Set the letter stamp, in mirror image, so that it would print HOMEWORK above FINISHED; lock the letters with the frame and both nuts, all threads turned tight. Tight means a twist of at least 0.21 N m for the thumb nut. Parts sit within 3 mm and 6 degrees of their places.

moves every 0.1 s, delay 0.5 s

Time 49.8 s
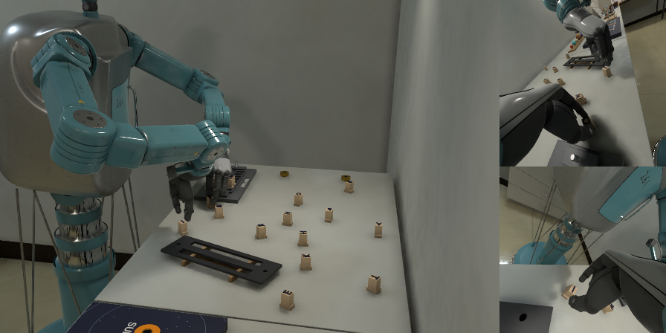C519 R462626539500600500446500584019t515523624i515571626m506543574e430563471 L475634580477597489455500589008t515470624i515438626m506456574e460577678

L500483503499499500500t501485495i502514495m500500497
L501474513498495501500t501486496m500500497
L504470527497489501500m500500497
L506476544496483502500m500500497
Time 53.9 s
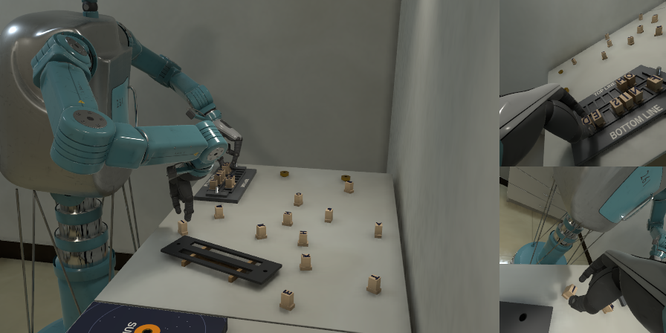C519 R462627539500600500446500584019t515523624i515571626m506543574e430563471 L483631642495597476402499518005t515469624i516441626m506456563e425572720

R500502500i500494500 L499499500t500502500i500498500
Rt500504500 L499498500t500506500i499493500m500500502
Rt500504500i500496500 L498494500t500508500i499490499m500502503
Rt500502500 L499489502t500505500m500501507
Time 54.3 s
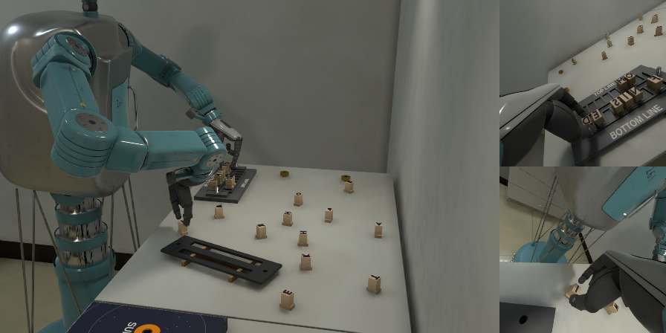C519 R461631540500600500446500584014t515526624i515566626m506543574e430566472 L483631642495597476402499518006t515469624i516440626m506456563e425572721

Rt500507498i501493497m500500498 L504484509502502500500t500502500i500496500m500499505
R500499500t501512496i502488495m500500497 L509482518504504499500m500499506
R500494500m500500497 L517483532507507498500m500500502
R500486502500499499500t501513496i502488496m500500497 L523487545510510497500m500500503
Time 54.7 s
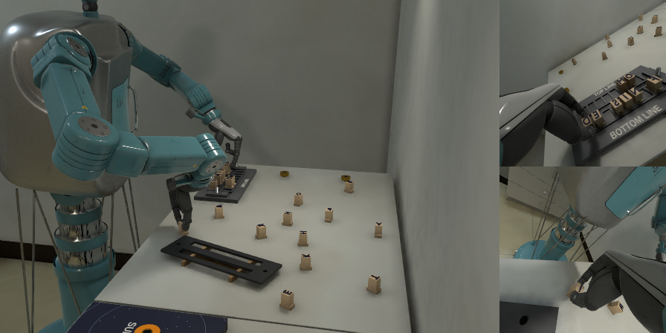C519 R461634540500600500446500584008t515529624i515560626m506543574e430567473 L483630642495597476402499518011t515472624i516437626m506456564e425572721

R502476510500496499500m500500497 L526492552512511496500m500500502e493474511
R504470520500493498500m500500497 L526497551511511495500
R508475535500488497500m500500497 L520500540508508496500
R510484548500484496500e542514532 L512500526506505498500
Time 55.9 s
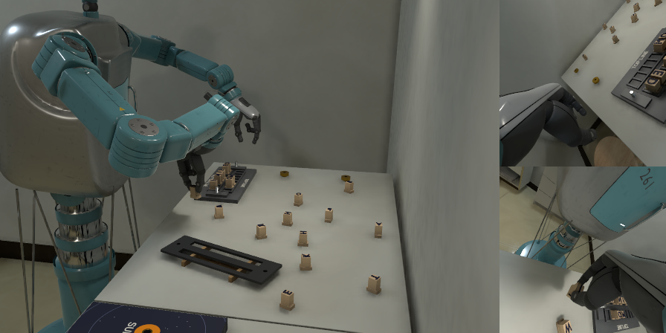C519 R466620567509600501422506563006t515531624i516559625m506544566e452572491 L498620674500600500408500540019t515477624i515429626m506457574e420555728

R506501534502489497500
R504503520501493498500
R502502508501497498500
hold
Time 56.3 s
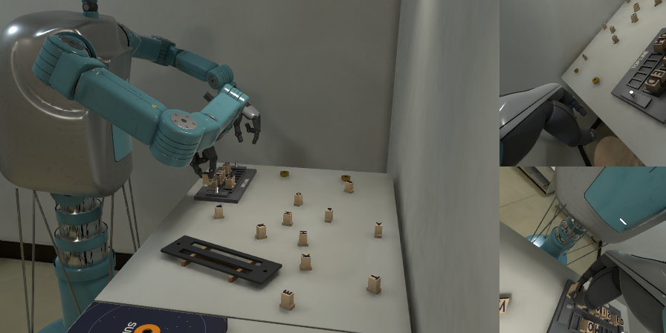C519 R472620592514599507408510538006t515531624i516559625m506544563e465574516 L498620674500600500408500540019t515477624i515429626m506457574e420555728

R500500500
hold
R500501500
R500509501500501500500
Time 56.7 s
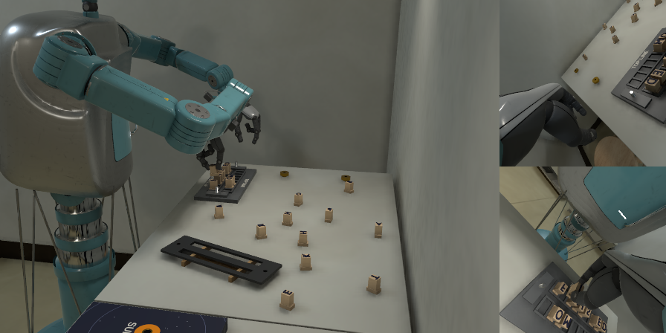C519 R474621607516598513403513522006t515531624i516559625m507545563e469573533 L498620674500600500408500540019t515477624i515429626m506457574e420555728

R501516501501502500500
R501517500501502500500
R500514499
R500509500
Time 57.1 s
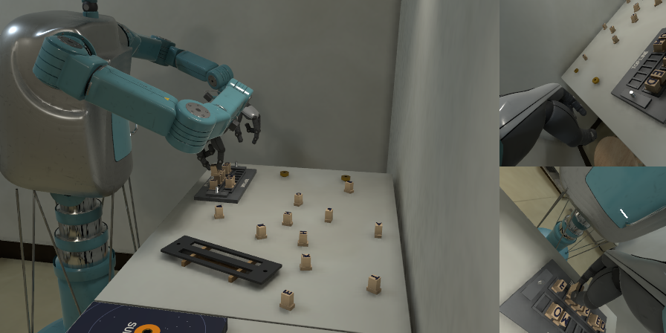C519 R475621608517598513403514521006t515531624i516559625m507545563e469573534 L498620674500600500408500540019t515477624i515429626m506457574e420555728

R500506500
R499503500
R498501499
R498501498
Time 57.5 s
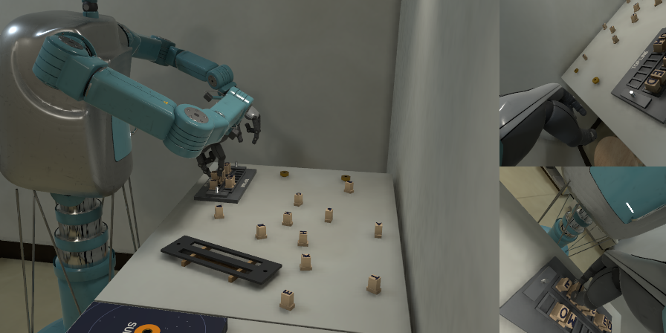C519 R475627608518597514404514523006t515531624i516559625m507545563e468576533 L498620674500600500408500540019t515477624i515429626m506457574e420555728

R498501499499500501500
R501502501496500505500
R504503503493500509500
R505504505491500511500
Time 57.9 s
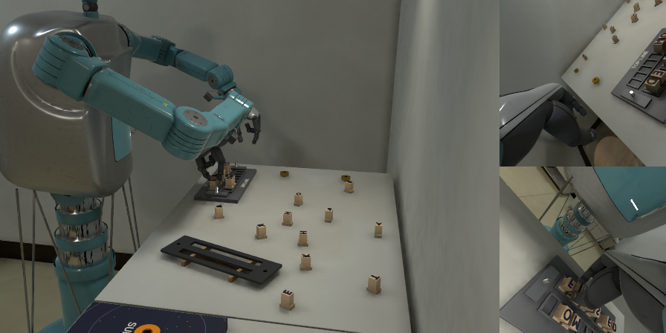C519 R475629608518597514404514524006t515531624i516559625m507545563e467577533 L498620674500600500408500540019t515477624i515429626m506457574e420555728

R505504505491500511500
R503502503495500507500
hold
hold
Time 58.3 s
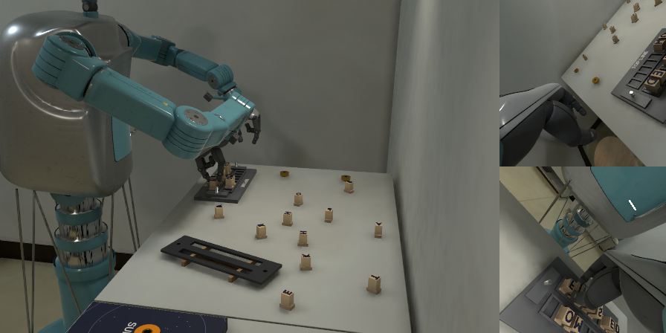C519 R475630608513599510403510523006t515531624i516559625m507545563e467577535 L498620674500600500408500540019t515477624i515429626m506457574e420555728

hold
Rt501510497i501491497
R500500500t500503499i500497499
Rt500499500i500501500
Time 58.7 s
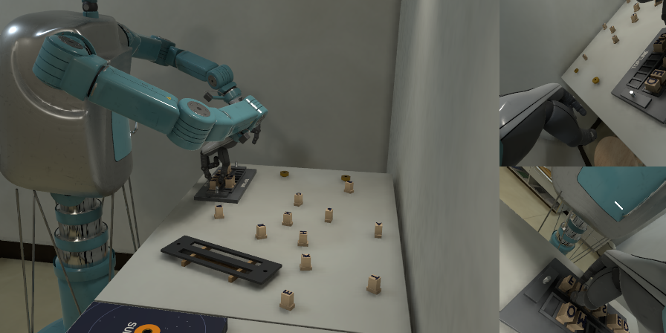C519 R476631609500600500403500523006t515531624i516559625m507545563e467575546 L498620674500600500408500540019t515477624i515429626m506457574e420555728

R500499500500500500500t500499500i500501500
R499499500t500498500i500502500
R499499500t500498500i500502500
R499494500t500494500i499507500m500500502
R499489499500501500500t500493500i499509500e504493495
R501486493499505500500t500496500m500499507
R504486484499511500500i500504500m500499504
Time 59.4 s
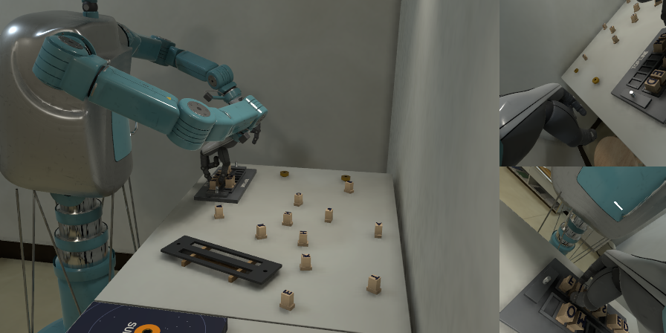C519 R475631609500600500403500523009t515529624i516560625m507545563e467575546 L498620674500600500408500540019t515477624i515429626m506457574e420555728

R509489470499521501500m500499507
R513493456498530501500m500500505
R515497448498535502500m500500505
R515499446498537502500
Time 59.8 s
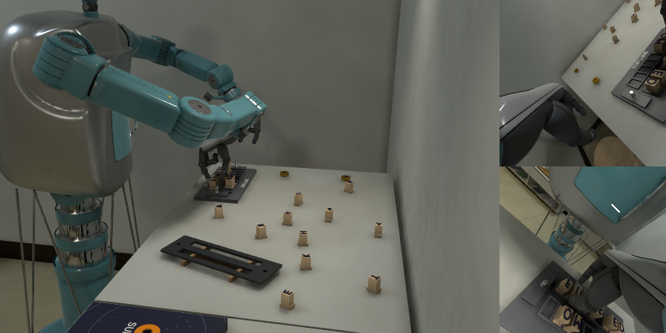C519 R475627608501600500403501524018t515523624i515568625m507545564e468574545 L498620674500600500408500540019t515477624i515429626m506457574e420555728

R515500445498538503500
R516500445499538503500e471494441
R516500445499538503500m500500501
R516500444499538503500
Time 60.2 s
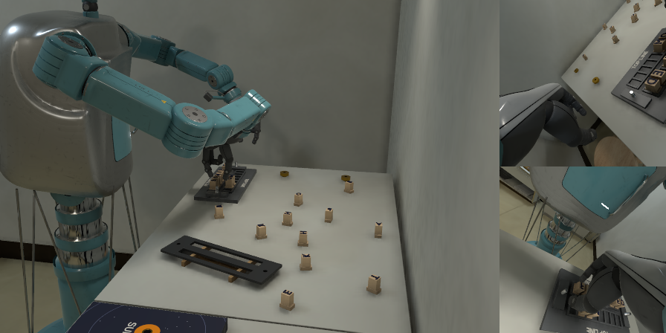C519 R479623594500600498417501556019t515523624i515570625m507544572e468574527 L498620674500600500408500540019t515477624i515429626m506457574e420555728

R516501444499538503500
R516501444500537503500
R516500444500537503500
R515500444501538503500
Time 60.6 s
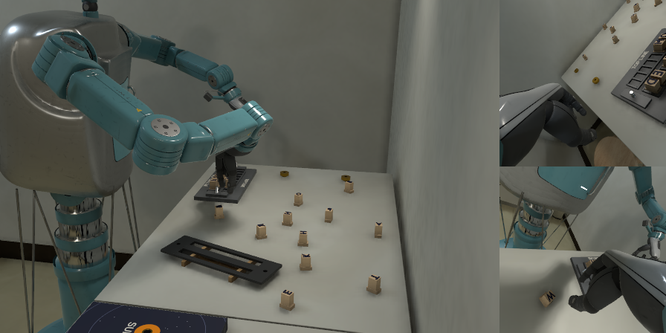C519 R486623570494600497460500592019t515523624i515570625m507544574e458574500 L498620674500600500408500540019t515477624i515429626m506457574e420555728

R515500445501538502500
R515501444501538502500e472479479
R515501444501538502500
R515500444502538502500
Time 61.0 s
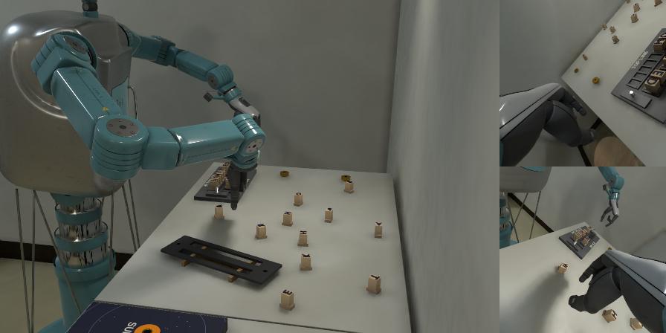C519 R493623546489599502515500599019t515523624i515570625m507543574e443569481 L498620674500600500408500540019t515477624i515429626m506457574e420555728

R515500444502537501500
R515500444502538501500
R514501445503538501500
R514500445503538500500
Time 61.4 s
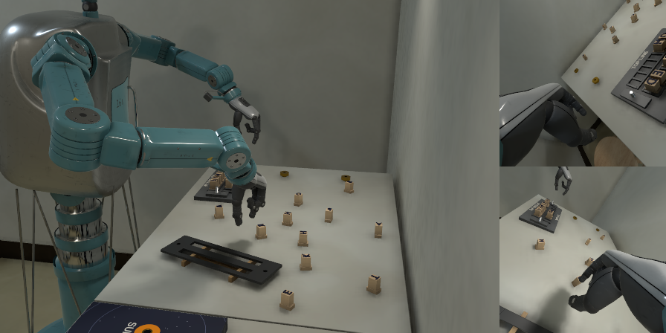C519 R500623523488599510566500575019t515523624i515570625m507543574e429562470 L498620674500600500408500540019t515477624i515429626m506457574e420555728

R513500444502538500500
R513501445502538500500
R514502448502536499500
R513504453502533499500
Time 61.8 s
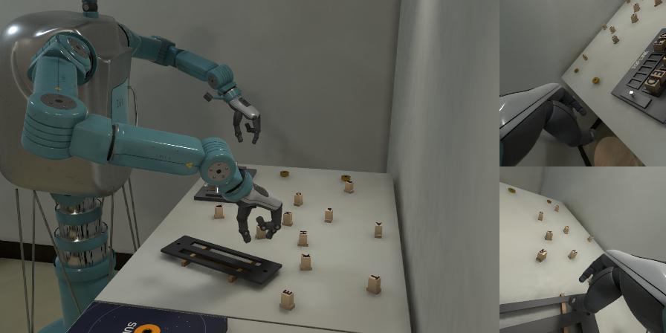C519 R507623499494598519596500528019t515523624i515570625m507543574e421555466 L498620674500600500408500540019t515477624i515429626m506457574e420555728

R509508465502525499500
R505511478501516499500
R503508491500508500500
R501504498
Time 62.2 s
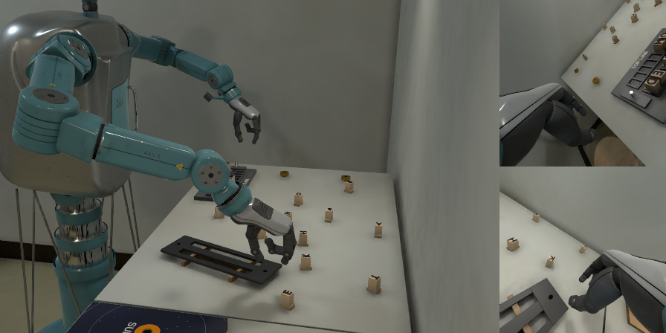C519 R513623476506597523596500473019t515523624i515570625m507543574e418553465 L498620674500600500408500540019t515477624i515429626m506457574e420555728

hold
hold
hold
hold
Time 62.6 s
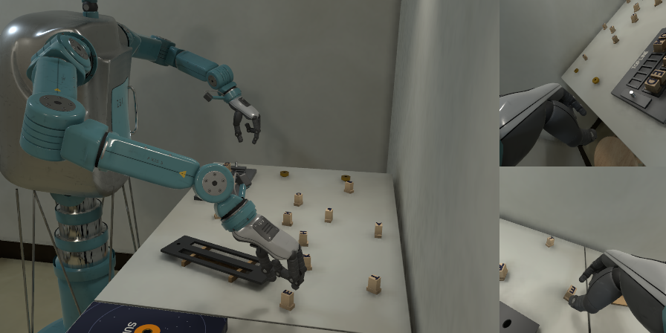C519 R517626462515596522583500444019t515523624i515570625m507544574e420556466 L498620674500600500408500540019t515477624i515429626m506457574e420555728

R504512501t500505500i500495500
R507522502
R505519503t500505500i500495500
R502508501499500500500t500505500i500495500
Rt500504500i500495500
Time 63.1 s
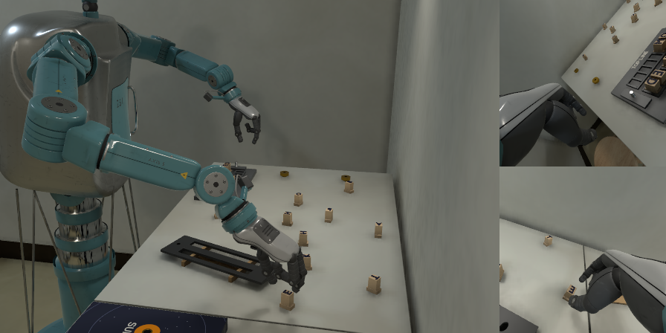C519 R517627462515597521582500443019t515523624i515570625m507544574e421557466 L498620674500600500408500540019t515477624i515429626m506457574e420555728

Rt500504500i500495500
Rt500504500i501494500
Rt500501500i500498500
Rt500506498i501494498m500500499
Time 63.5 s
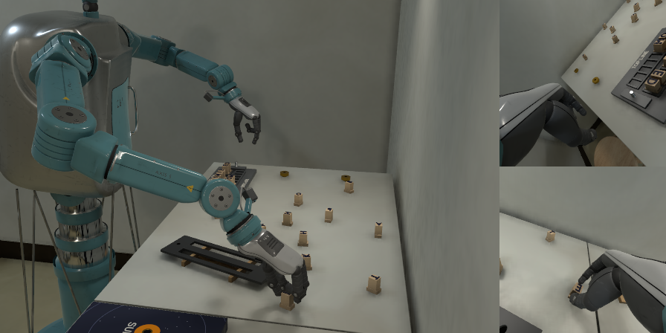C519 R519633463514597521582500443012t515528624i515566625m507544574e423561468 L498620674500600500408500540019t515477624i515429626m506457574e420555728

R500499500t501511496i502490496m500500497
R500493501t501513495i502488495
R500484503t501513496m500500497
R498474513500499500500i502487496m500500497
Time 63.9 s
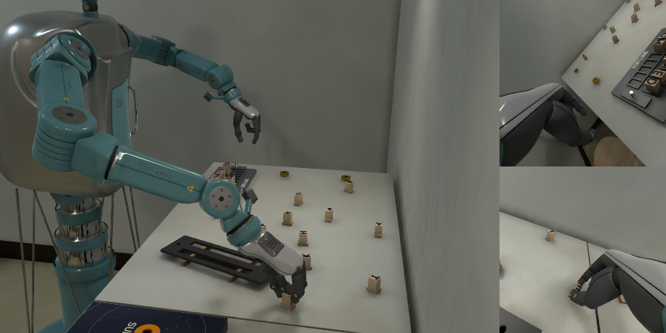C519 R519633463515597521582500443007t515531625i515561626m507544574e424561468 L498620674500600500408500540019t515477624i515429626m506457574e420555728

R496469525500498501500m500500497e492480493
R493476542499497502500m500500497e494485495
R490486555499496503500
R489495561499495503500m500500497
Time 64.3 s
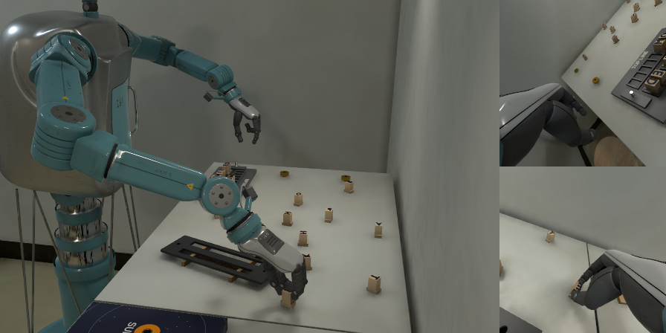C519 R519631463515597521582500443005t515532624i516560625m507544572e423561468 L498620674500600500408500540019t515477624i515429626m506457574e420555728

R489499562499495503500
R490500563499495503500
R490500563499495503500t502513497m500500497
R489500563499495503500
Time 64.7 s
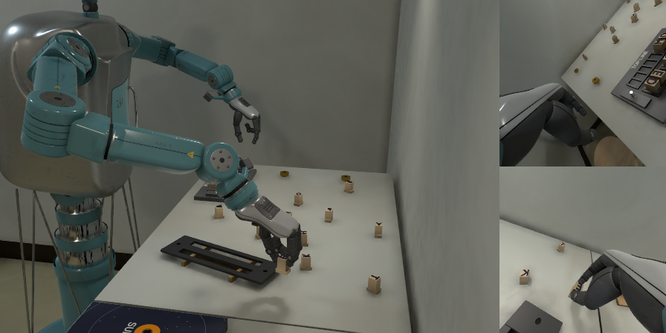C519 R516621477512597520584500446005t515532624i516560625m507544568e421554465 L498620674500600500408500540019t515477624i515429626m506457574e420555728

R489500563499495503500
R489500563499495503500t502513496m500501498e527521521
R490500563499495503500e530521525
R489500562499495503500e531522530
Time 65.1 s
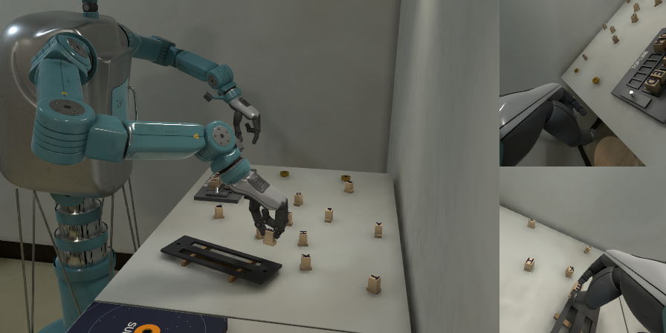C519 R511620503507598519588503452005t515532624i516560625m507544566e424558467 L498620674500600500408500540019t515477624i515429626m506457574e420555728

R489501562499495503500e531523535
R490500563499495502500e532521540
R489500563498495503500e531519545
R489500563498495503500e529516549
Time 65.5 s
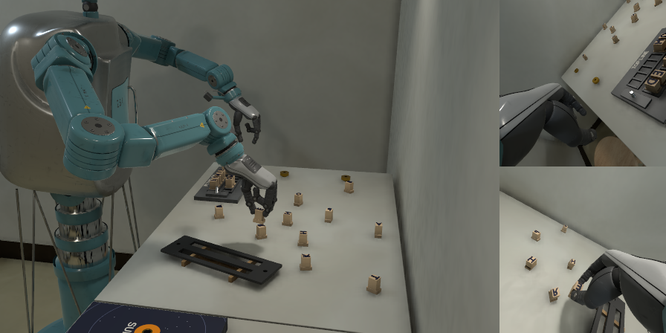C519 R506620530502599517591505458005t516532624i516560625m507545563e433567474 L498620674500600500408500540019t515477624i515429626m506457574e420555728

R489500563499495502500e526513552
R489500562499495502500e523511554
R490500562498495502500e520507557
R489500563498495502500e516504559
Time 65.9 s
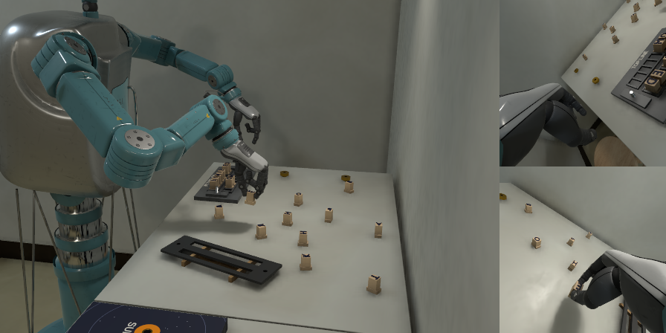C519 R501620557497599515593508465005t516532624i516560625m507545562e447577489 L498620674500600500408500540019t515477624i515429626m506457574e420555728

R489500563499496502500e511501560
R489500559499496502500e507499557
R491500552499496502500e503496551
R494501537499497501500
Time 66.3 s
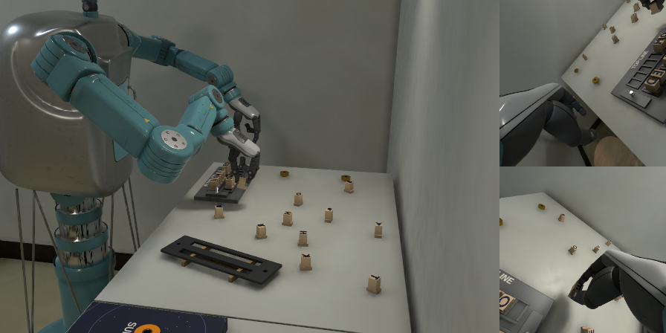C519 R496620584493599512595511471005t516532624i516560625m507545562e458583512 L498620674500600500408500540019t515477624i515429626m506457574e420555728

R496502521500498501500
R498502509
hold
hold
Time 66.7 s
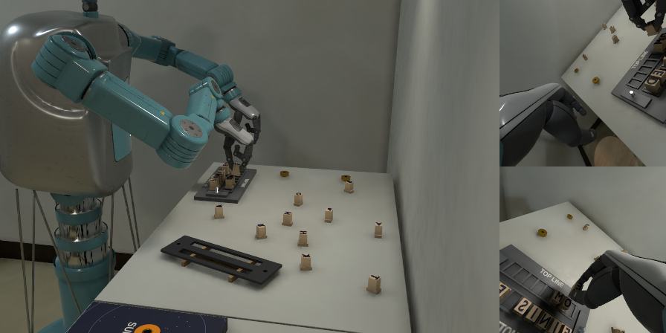C519 R491620609489599509596513477005t516532624i516560625m507545562e463583537 L498620674500600500408500540019t515477624i515429626m506457574e420555728

hold
R500508500499501499500
R499516500499502499500
R498517500
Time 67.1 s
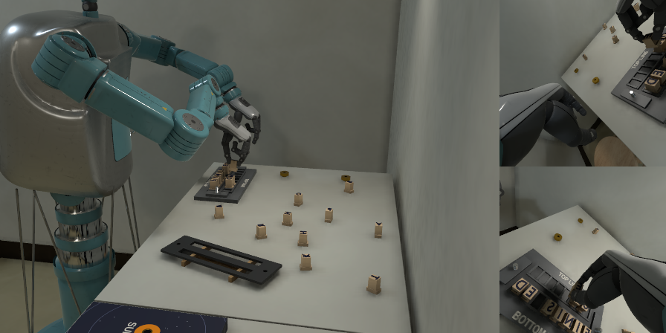C519 R489621618487599508597514479005t516532624i516560625m507545562e463582547 L498620674500600500408500540019t515477624i515429626m506457574e420555728

R499513500
R500510500
R501507500
R501503501e503496501
R502501502e506493501
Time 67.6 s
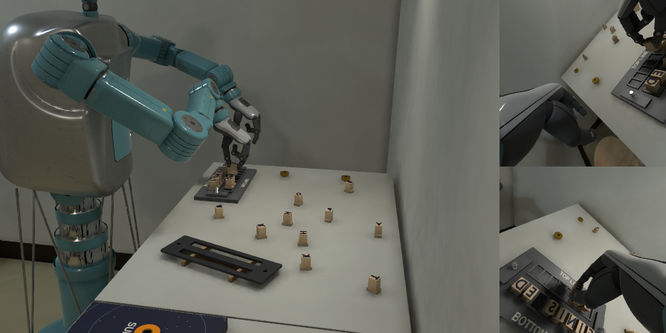C519 R489624618488599507597513477005t516532624i516560625m507545562e462584548 L498620674500600500408500540019t515477624i515429626m506457574e420555728

Re506493501
R502500501
R500502498505500495500
R497503496509500490500
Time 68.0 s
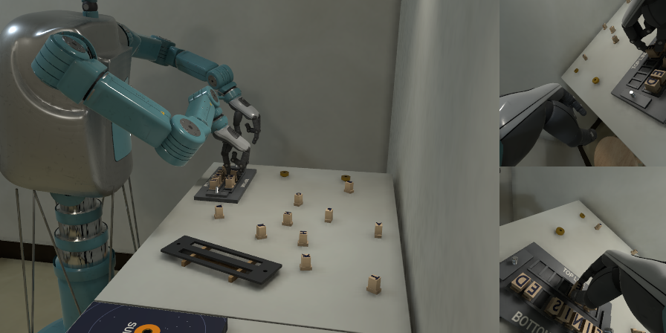C519 R489629618488599507596513477005t516532624i516560625m507545562e460585548 L498620674500600500408500540019t515477624i515429626m506457574e420555728

R494505494511500488500e494510475
R494505494511500489500e494509476
R496504496507500493500
R498502499503500497500
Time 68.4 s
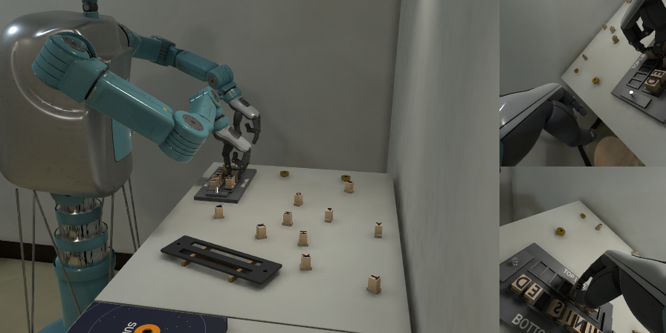C519 R490629618488599507597513477005t516532624i516560625m507545562e462583548 L498620674500600500408500540019t515477624i515429626m506457574e420555728

hold
hold
R500500500t501510497i501491497
Rt500503499i500497499
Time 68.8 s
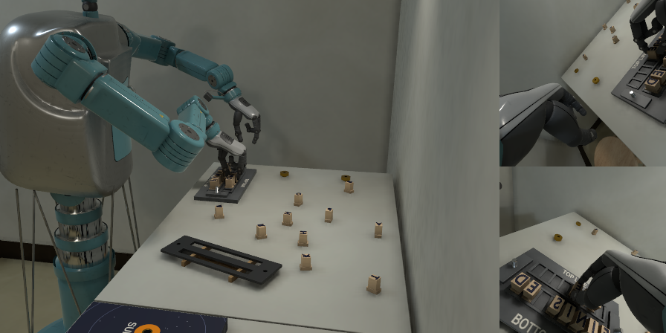C519 R488630617504598522598501478005t516532624i516560625m507545562e460587539 L498620674500600500408500540019t515477624i515429626m506457574e420555728

R501499500t500499500i500501500
Rt500499500i500501500
R501499500t500498500i500502500
R501498500t500498500i500502500
R502494500t500494500i500506500m500500502
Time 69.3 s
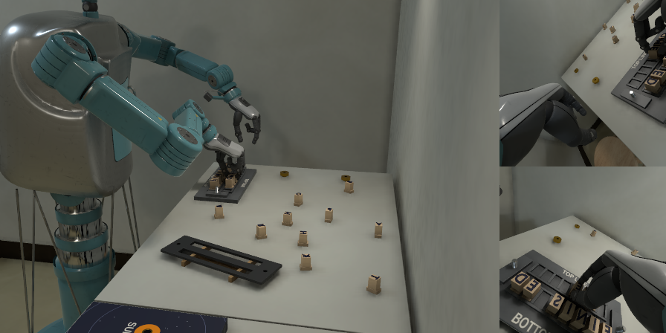C519 R488631617506597524598499478006t516532624i516560625m507545562e460588537 L498620674500600500408500540019t515477624i515429626m506457574e420555728

R502489498t500493500i500508500
R504486492499500500500m500498507
R508485483m500498508
R515489468498499501500m499499508e506488471
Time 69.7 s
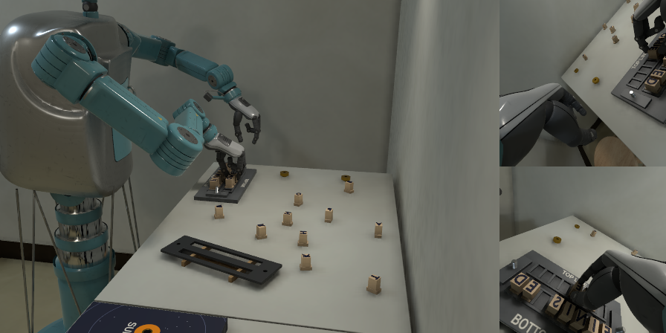C519 R488630617506597524598499478009t516530624i516562626m507545562e460588537 L498620674500600500408500540019t515477624i515429626m506457574e420555728

R521494454496498501500m499500505e504486459
R525497447496498501500i499500500m500501503e500485453
R525499445496498501500e496485453
R526499444495498501500e493484454
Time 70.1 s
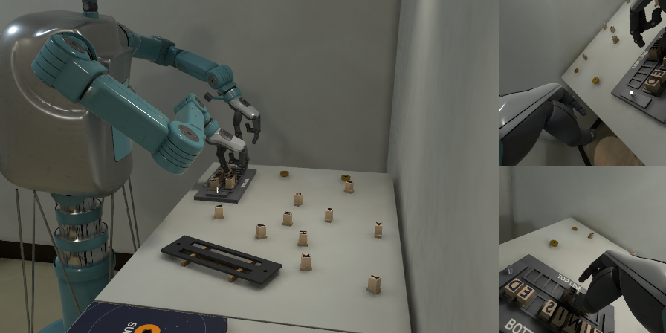C519 R490626614506597524598499478019t515523624i516570626m507544567e461586536 L498620674500600500408500540019t515477624i515429626m506457574e420555728

R526500444495498501500m500500501e490483457
R526500444495498501500e488482460
R526500443495498501500e487482464
R526500444496498501500e487483467
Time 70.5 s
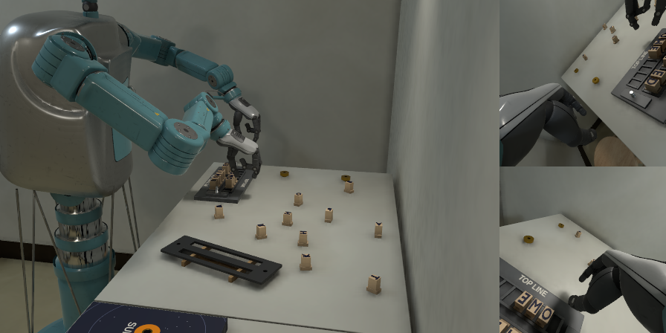C519 R499623595504598519598499481020t515523624i515571626m506543573e462581520 L498620674500600500408500540019t515477624i515429626m506457574e420555728

R526500444496498501500e487484471
R525500444495498501500e487485476
R525499444495499500500e488486480
R525501446496499500500e490488484
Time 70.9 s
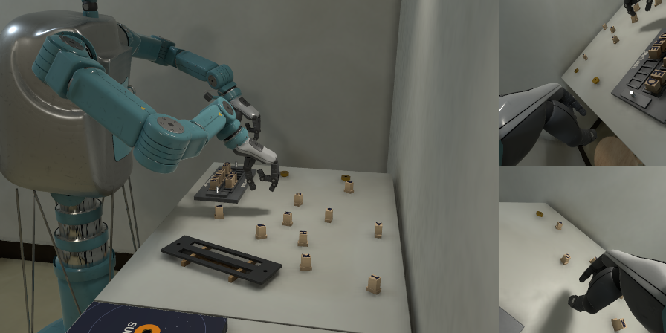C519 R510623570502599512599500484020t515523624i515571626m507543574e459574502 L498620674500600500408500540019t515477624i515429626m506457574e420555728

R523504450496498500500
R517507463497499500500
R510510478498500500500
R504508490
